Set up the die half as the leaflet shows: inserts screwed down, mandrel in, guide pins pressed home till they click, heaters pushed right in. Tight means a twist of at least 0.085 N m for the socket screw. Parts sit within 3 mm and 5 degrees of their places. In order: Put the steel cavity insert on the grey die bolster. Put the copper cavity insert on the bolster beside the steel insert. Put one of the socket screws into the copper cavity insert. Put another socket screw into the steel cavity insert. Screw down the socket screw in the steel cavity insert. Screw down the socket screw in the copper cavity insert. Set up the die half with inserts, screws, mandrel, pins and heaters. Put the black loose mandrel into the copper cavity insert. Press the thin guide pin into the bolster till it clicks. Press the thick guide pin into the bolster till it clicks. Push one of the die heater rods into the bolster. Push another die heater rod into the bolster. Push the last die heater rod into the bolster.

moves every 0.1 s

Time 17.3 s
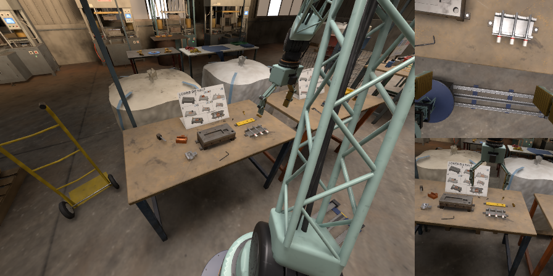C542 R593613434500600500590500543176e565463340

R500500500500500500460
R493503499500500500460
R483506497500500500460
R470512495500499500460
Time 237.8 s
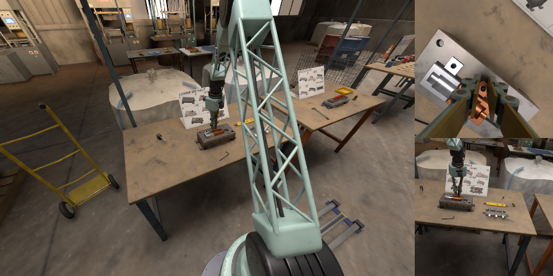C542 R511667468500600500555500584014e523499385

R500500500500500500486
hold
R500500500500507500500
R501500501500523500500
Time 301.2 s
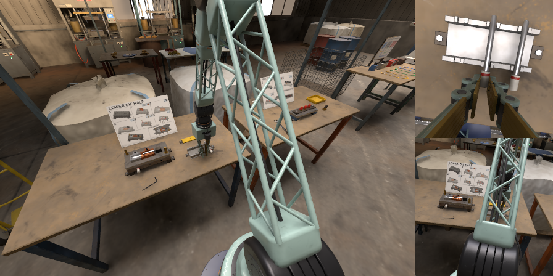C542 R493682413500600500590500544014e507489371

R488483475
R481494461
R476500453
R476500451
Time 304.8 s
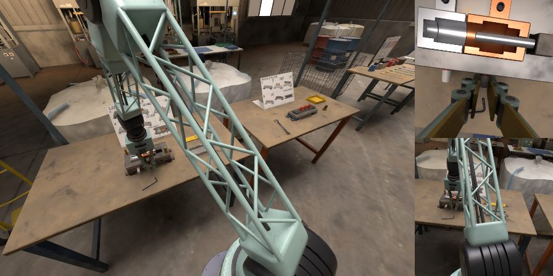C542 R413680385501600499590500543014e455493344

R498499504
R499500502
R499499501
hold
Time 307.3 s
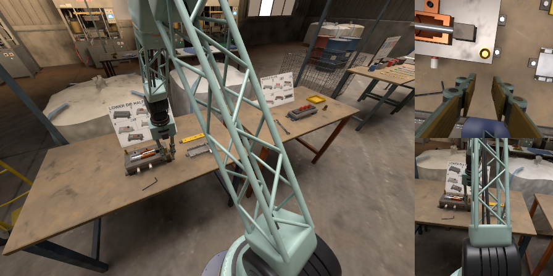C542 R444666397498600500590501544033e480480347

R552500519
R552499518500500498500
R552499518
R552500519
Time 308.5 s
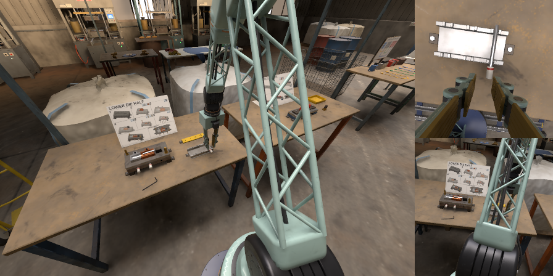C542 R505669419498600499590502544033e518480365

R506527502
R501521501501499498500
R500511500
hold
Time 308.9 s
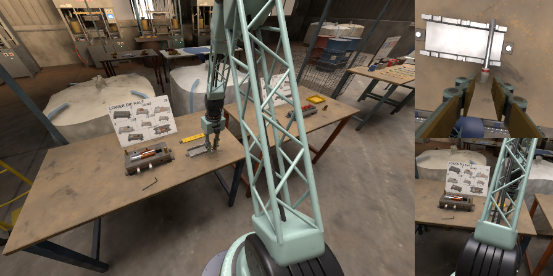C542 R506677420499600500589501545033e518486371

hold
hold
R499508500500501500496
R499515500
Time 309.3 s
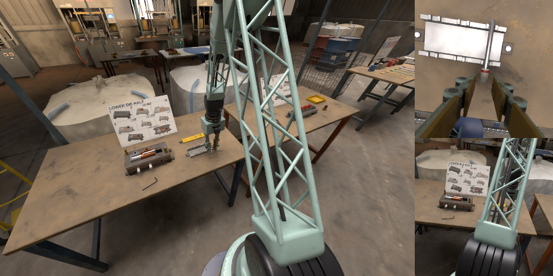C542 R506678420500600500590500544033e517486372

R499517500
R500513500
R500507500
R500504500
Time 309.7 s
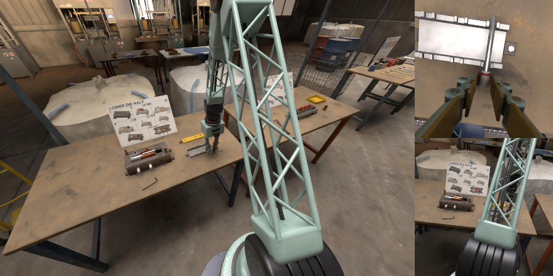C542 R506684420500600500590500544029e516490375

hold
R500500500500500500472
hold
hold
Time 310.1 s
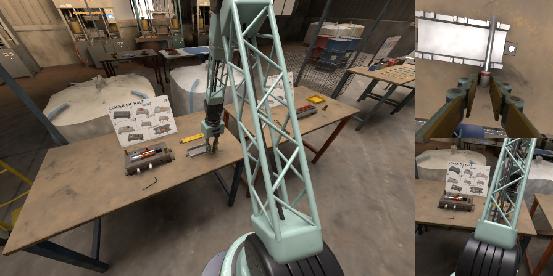C542 R506684420500600500590500544020e516491376

hold
hold
hold
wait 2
R499491497
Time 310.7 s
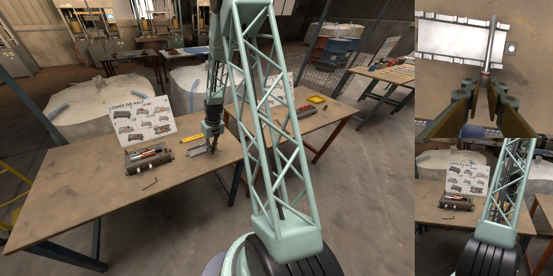C542 R506684420500600500590500544014e516491376

R496482492
R489482478
R483490465
R478496456
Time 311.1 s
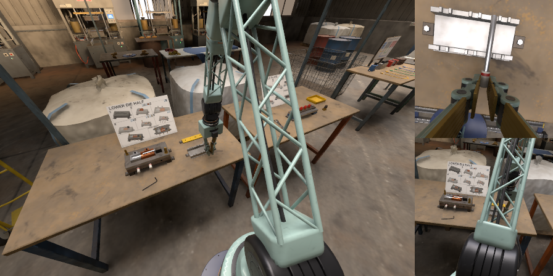C542 R502679411500600501590500544014e513484368

R477496453
R476497452
R476497452
R473497455
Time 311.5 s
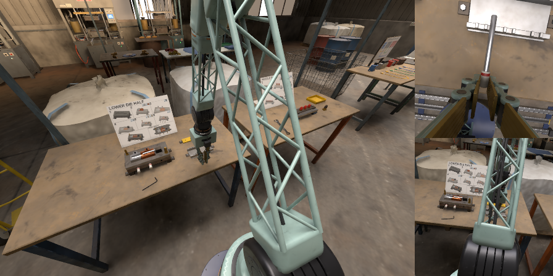C542 R492677392500600502590499544014e504479359

R469497458
R463497464
R458497469
R453497476
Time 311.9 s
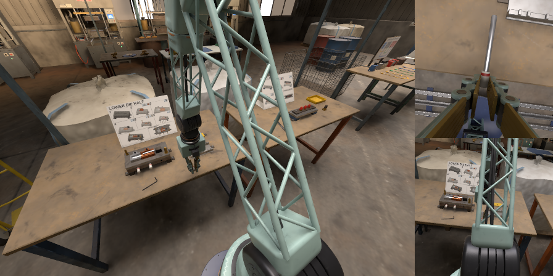C542 R477676376501600501590499544014e491477350

R450497482
R448497488
R447497491
R449498493
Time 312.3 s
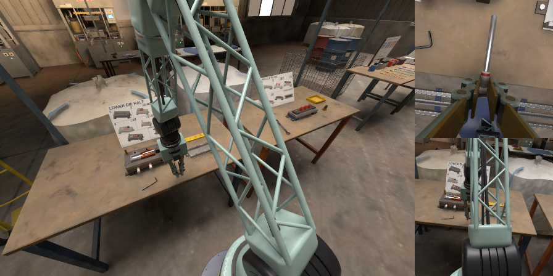C542 R456674370502600501590498544014e477477341

R454500495
R465506498
R477512501
R488515505
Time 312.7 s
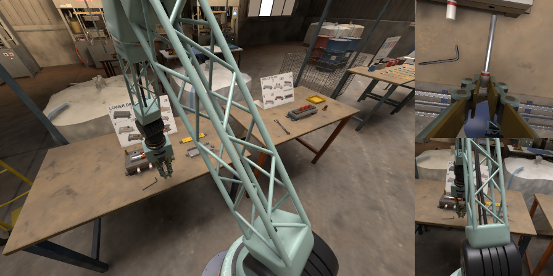C542 R442677368502600500590499544014e468481339

R494515505
R498509503
hold
hold
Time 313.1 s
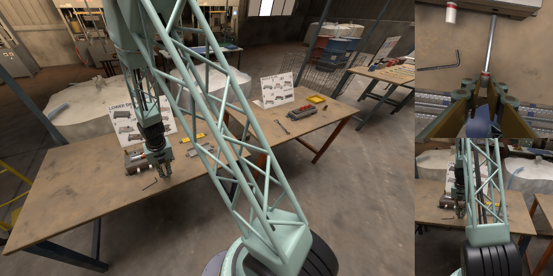C542 R440681370500600500590500544014e466484342

hold
R498499503
R497498505
R497499506500500499500
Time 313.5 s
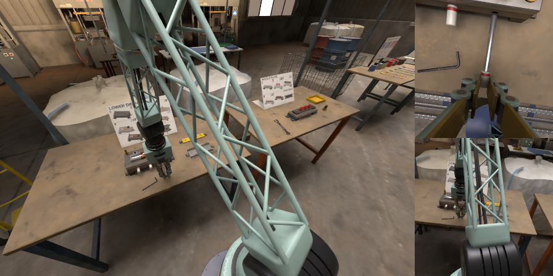C542 R440680371500600500590500544014e466484342

R497500507
R495500511501500500500
R493499516
R489499523
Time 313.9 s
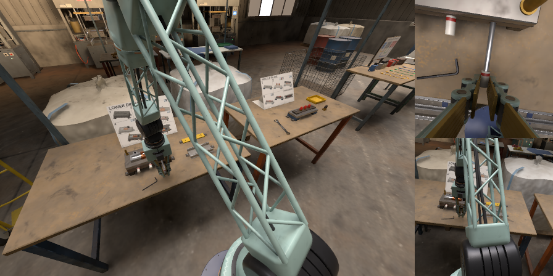C542 R438680375501600500590500544014e466485344

R486500530
R485500532
R485500531502500501500
R488500524
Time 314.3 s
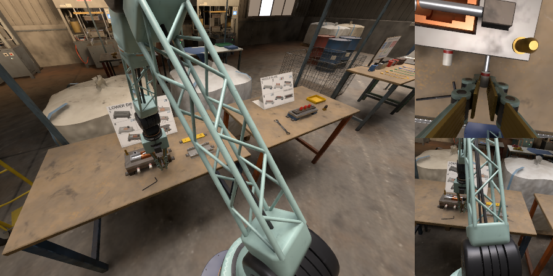C542 R432680387501600499590500544014e465490349

R491500518
R494499513
R496499510
R499499503
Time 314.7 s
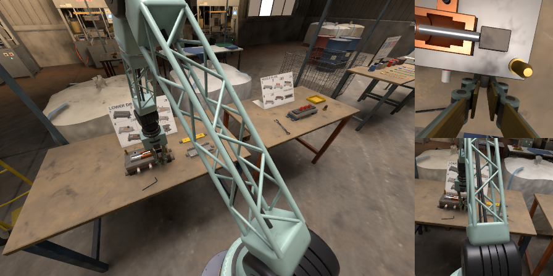C542 R429680393501600500590499544014e465492351

R499499502
hold
hold
R500500500
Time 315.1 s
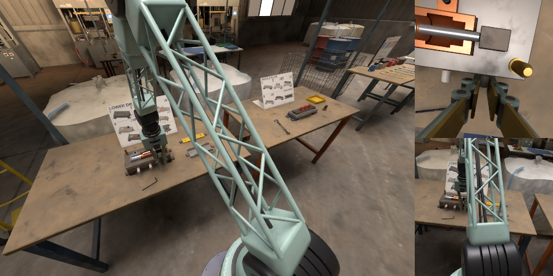C542 R429680393501600500590500544014e465491351

hold
hold
hold
hold
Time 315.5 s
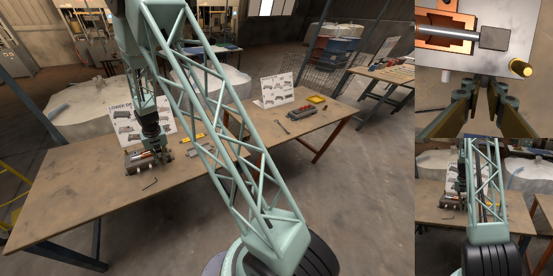C542 R429680393500600500590499544014e465491351

hold
hold
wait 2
R500500500500500500514
hold
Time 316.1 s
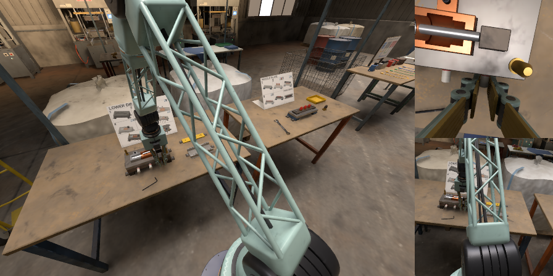C542 R429680393500600500590499544021e465491351

hold
hold
hold
hold
R500491499
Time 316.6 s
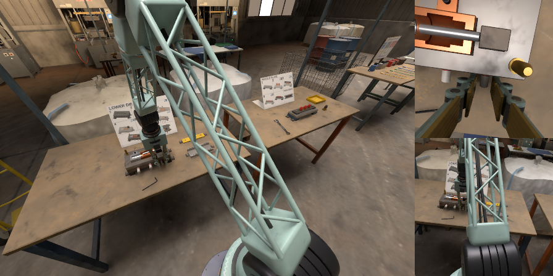C542 R429680393500600500590499544029e465491350

R501480498
R503469495
R504463493500500500540
R504458491499500500540
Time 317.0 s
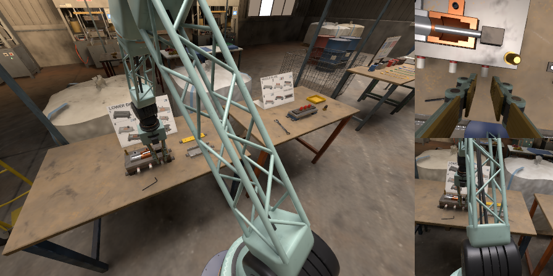C542 R430667390500600501590500544029e470483344

R504456490499500499540
R503460492499500499540
R503466493499500499540
R502475495499500499537
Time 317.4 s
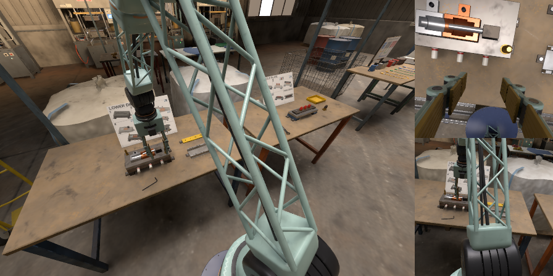C542 R432651387500600501590500544075e478472334

R501484496
R500492498
hold
hold
